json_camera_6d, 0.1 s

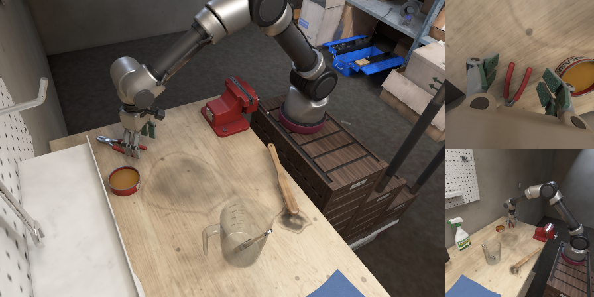R -257 -17 1016, -6 69 72, -34 66 -67, 84. Camera 1681, 6 -69 -72
{"arm": {"position": [-0.257, -0.017, 1.016], "rotation": [0.937, 0.287, -0.199, -0.345, 0.662, -0.665], "gripper": 0.084}}

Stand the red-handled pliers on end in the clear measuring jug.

{"arm": {"position": [-0.257, -0.012, 1.020], "rotation": [0.937, 0.287, -0.200, -0.345, 0.662, -0.665], "gripper": 0.084}}
